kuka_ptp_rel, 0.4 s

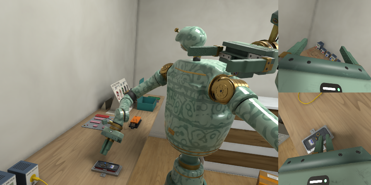R joints 50 33 -76 104 45 -66 -120, 495 -60 73, 52 34 -78, 55 -84 0, 10. L joints 9 65 57 127 -132 86 -1, 394 482 594, 100 -3 -7, -2 -99 16, 110. Torso joints 394. Base. Camera 666 784 608, -37 -90 -24, -93 36 6

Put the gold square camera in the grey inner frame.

R: PTP_REL {A1 -2.53, A2 5.95, A3 3.93, A4 2.64, A5 -0.46, A6 -7.25, A7 13.51}
R: GRIP(15.0)
